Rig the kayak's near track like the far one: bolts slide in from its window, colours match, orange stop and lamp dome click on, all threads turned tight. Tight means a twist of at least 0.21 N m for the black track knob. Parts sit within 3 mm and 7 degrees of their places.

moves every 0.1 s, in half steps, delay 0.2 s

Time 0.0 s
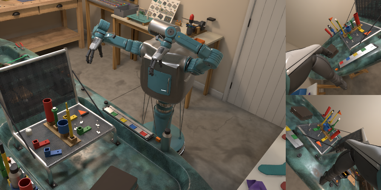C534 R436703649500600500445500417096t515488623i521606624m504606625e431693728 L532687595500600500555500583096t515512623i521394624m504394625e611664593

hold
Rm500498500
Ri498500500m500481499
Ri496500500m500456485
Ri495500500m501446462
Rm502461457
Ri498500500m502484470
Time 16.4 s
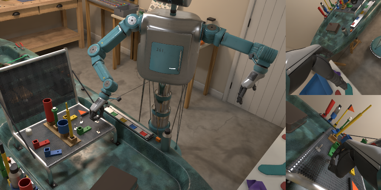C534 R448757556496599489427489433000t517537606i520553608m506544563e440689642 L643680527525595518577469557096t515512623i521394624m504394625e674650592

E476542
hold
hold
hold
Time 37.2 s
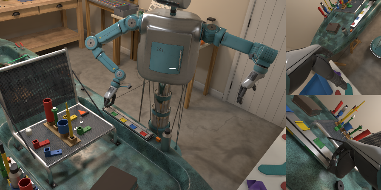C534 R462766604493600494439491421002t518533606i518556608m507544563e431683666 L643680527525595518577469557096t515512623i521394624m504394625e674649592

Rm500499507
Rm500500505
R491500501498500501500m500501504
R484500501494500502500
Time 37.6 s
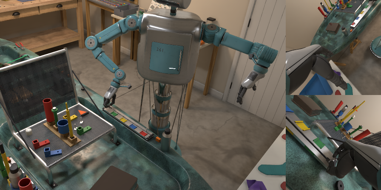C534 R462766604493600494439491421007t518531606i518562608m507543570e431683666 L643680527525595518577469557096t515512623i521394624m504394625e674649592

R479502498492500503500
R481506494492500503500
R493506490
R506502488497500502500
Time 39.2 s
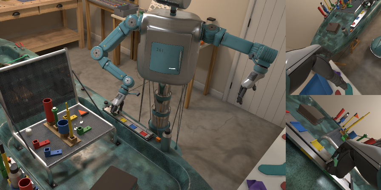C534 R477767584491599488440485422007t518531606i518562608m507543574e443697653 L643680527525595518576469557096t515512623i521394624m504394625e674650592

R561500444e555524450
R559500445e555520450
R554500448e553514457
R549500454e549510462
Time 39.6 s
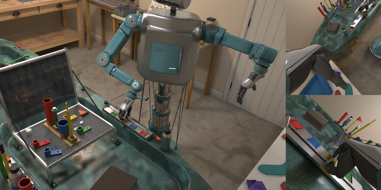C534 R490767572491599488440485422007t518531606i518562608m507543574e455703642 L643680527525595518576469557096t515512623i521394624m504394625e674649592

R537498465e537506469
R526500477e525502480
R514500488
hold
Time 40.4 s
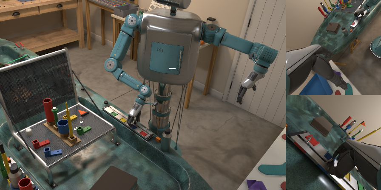C534 R502767561491599488440485422007t518531606i518562608m507543574e467705632 L643680527525595518577469557096t515512623i521394624m504394625e674649592

R492450503500506500500
R488440504502512499500
R467438501502522499500
R445442501501530497500e477486494
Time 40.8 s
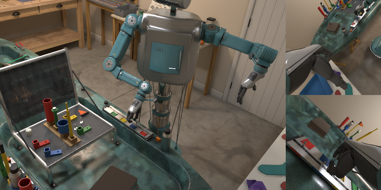C534 R501758562491599488436485424007t518531606i518562608m507543574e464704632 L643680527525595518577469557096t515512623i521394624m504394625e674649592

R425450501501534497500e468482500
R411462501502534499500e466482507
R402474502502532499500e463482513
R399482501501532497500e460482516
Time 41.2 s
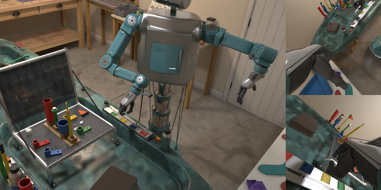C534 R486747562490599491420487441007t518531606i518562608m507543574e458701632 L643680527525595518577470557096t515512623i521394624m504394625e674649592

R397486503501530497500e463480516
R397492503501530497500e467480515
R397498503501530497500
R397502503502530499500
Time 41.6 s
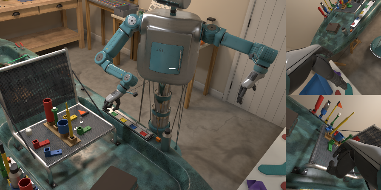C534 R466744562491599494410489458007t518531606i518562608m507543574e452698635 L643680527525595518577470557096t515512623i521394624m504394625e674650592

R399506501502530499500
R398512500499530498500
R401520500498532497500
R409528502499532498500e496490491
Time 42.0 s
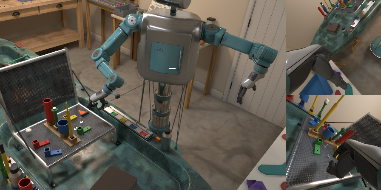C534 R444745563491600497402491480007t518531606i518562608m507543574e446694638 L643680527525595518577469557096t515512623i521394624m504394625e674649592

R428536501499532498500
R448540499499528498500
R472538498499522498500
R487530499500514500500
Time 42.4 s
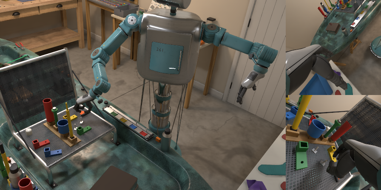C534 R426751563493600498400493504007t518531606i518562608m507543574e446693636 L643680527525595518577469557096t515512623i521394624m504394625e674649592

R497516499498508501500
hold
R501500502500500500500
hold
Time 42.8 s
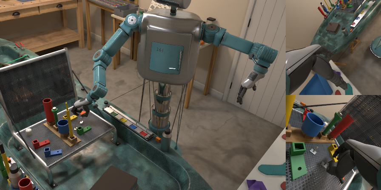C534 R424756563493600498401494513007t518531606i518562608m507543574e449694632 L643680527525595518577469557096t515512623i521394624m504394625e674649592

R500500500
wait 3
R500510500500498500500
R500520500
R500526500500498500500
R502526499498498501500
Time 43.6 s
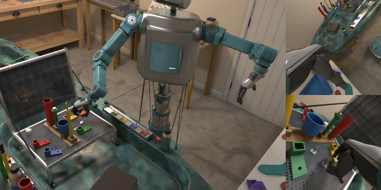C534 R424758563493600498401494512007t518531606i518562608m507543574e450694632 L643680527525595518577469557096t515512623i521394624m504394625e674649592

R501526502
R501520502
R500512500
hold
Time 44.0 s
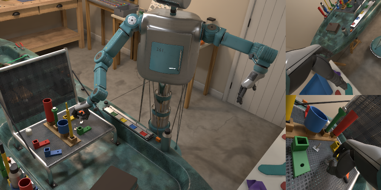C534 R424763563493600497401493511007t518531606i518562608m507543574e452696632 L643680527525595518577469557096t515512623i521394624m504394625e674649592

hold
Rt500503500i501497500
Rt500505500i501495500
Ri501495500
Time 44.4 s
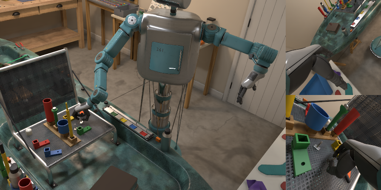C534 R424764563493600497401493511007t518531606i518562608m507543574e452696632 L643680527525595518577469557096t515512623i521394624m504394625e674649592

Ri500494500
Ri500495500
Rt500501500i501495499
Rt500498500i500499499
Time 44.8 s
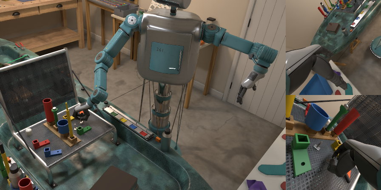C534 R424764563493600497401493511000t518536606i519556608m507543574e452696632 L643680527525595518577469557096t515512623i521394624m504394625e674649592

Rt500500498i500498498m500500499
R500498500t500503498i500497498m500500497
R500488500
R500476500t501504499i501497499m500500497
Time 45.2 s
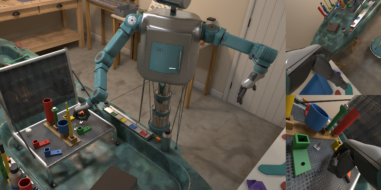C534 R424764563493600497401493511000t518535606i519553607m507544573e452696632 L643680527525595518577469557096t515512623i521394624m504394625e674649592

R498472501i501497499m500500497
R498474501m500500497
R500484500t500504498i500496498m500500497
R500492500m500500497
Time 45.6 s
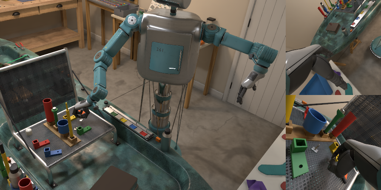C534 R424759563493600497401493511000t518536606i520553608m507544569e450695633 L643680527525595518577469557096t515512623i521394624m504394625e674649592

R500498500m500500497
hold
R500498500500498500500m500500497
R503486501501494502500
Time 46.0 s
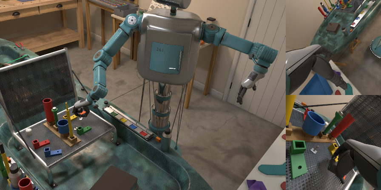C534 R424758563493600497401493511000t518536606i519553608m507544565e450695633 L643680527525595518577469557096t515512623i521394624m504394625e674649592

R505468504502490506500
R516452513502482511500m500501499e471486525
R526444523503476515500e463484535
R539448536504470517500
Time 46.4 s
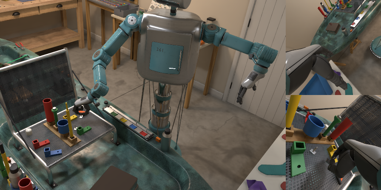C534 R425753564490599497401490506000t518536606i519553608m507544563e448694635 L643680527525595518577469557096t515512623i521394624m504394625e674649592

R552458547504468517500
R561472557502468518500
R563484563501468519500
R566494568499468520500
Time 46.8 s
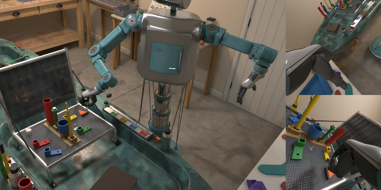C534 R434743572478598496404478483000t518536606i519553608m507545563e441691644 L643680527525595518577469557096t515512623i521394624m504394625e674649592

R568504570499468520500
R568516570498468518500e497504538
R565526569497470517500e502508535
R561538567495470518500e509514538
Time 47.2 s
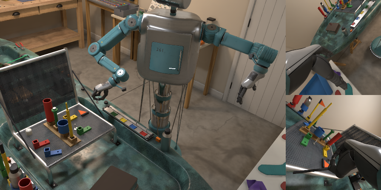C534 R449742589465593487417462459000t518536606i519553608m507545563e438692657 L643680527525595518577469557096t515512623i521394624m504394625e674649592

R554548565495468518500e515518536
R543558553494470516500e516520530
R534564539493472515500e519520524
R521556524494478509500e516516513
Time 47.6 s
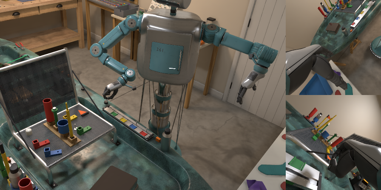C534 R461752602457587474434451443000t518536606i519553608m507545563e441695664 L643680527525595518577469557096t515512623i521394624m504394625e674650592

R508542512495486506500
R502522503498492504500
hold
hold
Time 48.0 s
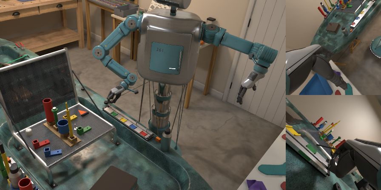C534 R464761605456583466445445438000t518536606i519553608m507545563e443698666 L643680527525595518577469557096t515512623i521394624m504394625e674650592

hold
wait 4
R497506499
R497510499501500502500
R499512498
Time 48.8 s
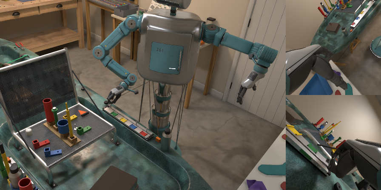C534 R463761605456583466445445437000t518536606i519553608m507545563e443698666 L643680527525595518577469557096t515512623i521394624m504394625e674650592

R500510500
R500510500
R501510502
R505506504
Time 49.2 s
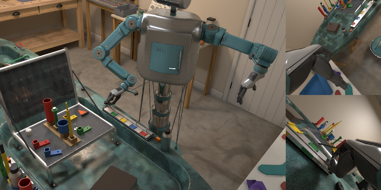C534 R463763604455583466445445437000t518536606i519553608m507545563e444699666 L643680527525595518577469557096t515512623i521394624m504394625e674650592

R506504505502500496500
R501502502510500486500
R493502497517502476500
R492502496523504470500
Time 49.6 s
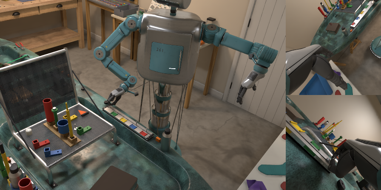C534 R464765605456584467444446437000t518537606i519553608m507545563e445699666 L643680527525595518577469557096t515512623i521394624m504394625e674650592

R494502495523502470500t502504498i501497499
R494502495520502472500
R492504496516502474500t501502499i500498499m500500502
R491504494515500475500i500498499m500500503
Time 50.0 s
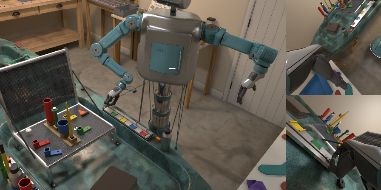C534 R463766605474595481435468432000t518537606i519553608m507545563e439693667 L643680527525595518577469557096t515512623i521394624m504394625e674650592

R492502496514500478500m500499504
R496500498510500486500
hold
hold
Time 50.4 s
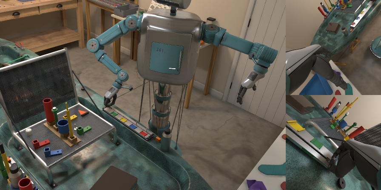C534 R462767604491599492430488430000t519536606i519553608m507544565e434687666 L643680527525595518577469557096t515512623i521394624m504394625e674650592

hold
Rt500501500i500499500
Rt499500500i500499500
Rt500499500i500501500
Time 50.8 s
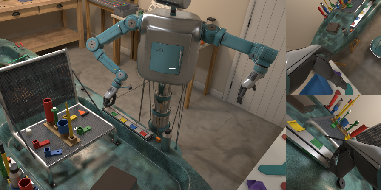C534 R462766604493600494430491429000t519536606i519553608m507544567e433686666 L643680527525595518577469557096t515512623i521394624m504394625e674650592

Rt500498500i500502500
Rt501498500i500503500
Rt501497500i500503500
Rt500496500i499507499m500500503
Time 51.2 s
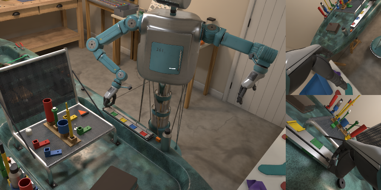C534 R462766604493600494430491429000t518534606i519555608m507544567e433686666 L643680527525595518577469557096t515512623i521394624m504394625e674650592

Rt499498500m500500505
Rm499500505
Rm499500504
R496500501
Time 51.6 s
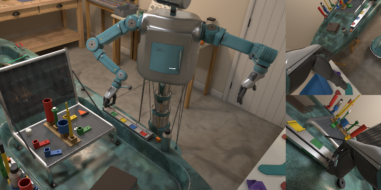C534 R462766604493600494430491429006t518531606i518561608m507543570e433686666 L643680527525595518577469557096t515512623i521394624m504394625e674650592

R487500502497500502500
R482500502495500503500m500500501
R482502498496500505500
R485504496496500505500
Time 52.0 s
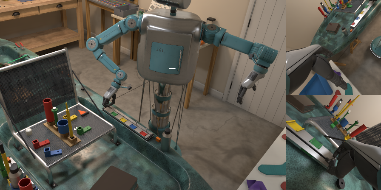C534 R461766604493599493430490429007t518531606i518562608m506543573e433686667 L643680527525595518577469557096t515512623i521394624m504394625e674650592

R493504493495500503500e502502492
R503504491497500502500
R510502486
R516500484
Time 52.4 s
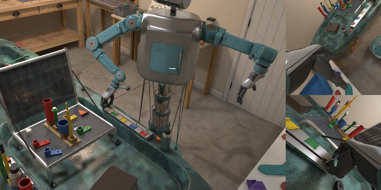C534 R458767603490599490430485430007t518531606i518562608m506543574e433685667 L643680527525595518577469557096t515512623i521394624m504394625e674650592

R518498483
R521500478
R532500468
R545500459
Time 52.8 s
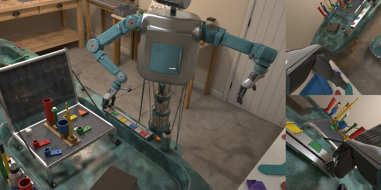C534 R461767600489599489430485430007t518531606i518562608m506543574e435689663 L643680527525595518577469557096t515512623i521394624m504394625e674650592

R554500451
R557500446
R559500445e544534448
R557500446
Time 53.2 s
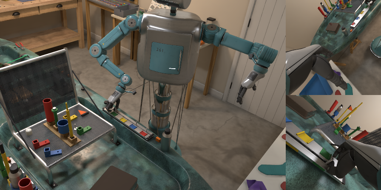C534 R470767592489599489430485430007t518531606i518562608m506543574e441695658 L643680527525595518576469557096t515512623i521394624m504394625e674650592

R553498449
R543498461
R531500471
R518500483
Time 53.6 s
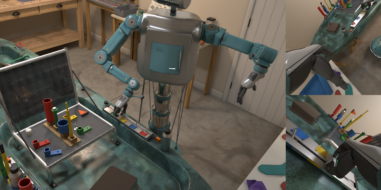C534 R482767580489599489430485430007t518531606i518562608m506543574e450702648 L643680527525595518576469557096t515512623i521394624m504394625e674650592

R507500493
hold
hold
R497484502
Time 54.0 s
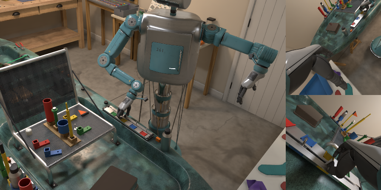C534 R486767576489599489430485430007t518531606i518562608m506543574e455704644 L643680527525595518577469557096t515512623i521394624m504394625e674650592

R495464503500502500500
R492444503500508500500e485486493
R487432499501516497500e487484487
R468428493501526497500e485484489
